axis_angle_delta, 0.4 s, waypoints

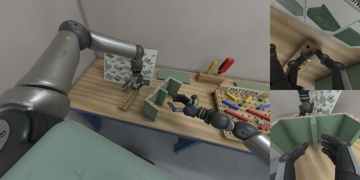R 530 -33 118, 34 87 -35, 93 -36 1, 36, tips 0 -28 145, 23 26 147, 0 26 147, -23 26 147. L 583 240 49, 0 0 -100, 57 -82 0, 10, tips 0 15 145, 23 -102 129, 0 -13 147, -23 -103 129. Base. Camera 124 33 636, 57 28 -77, 43 -90 0

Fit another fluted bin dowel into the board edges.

right gripper: 3.6; thumb: 0.0 0.0 0.0; index: 0.0 -0.1 0.0; middle: 0.0 0.1 0.0; ring: 0.0 0.0 0.0
left position: 0.0 0.0 0.0; gripper: 0.0; thumb: 0.0 -0.4 -0.1; index: 0.0 0.0 0.0; middle: 0.0 0.6 -0.2; ring: 0.0 0.0 0.0
base: 0.0 0.0 0.0
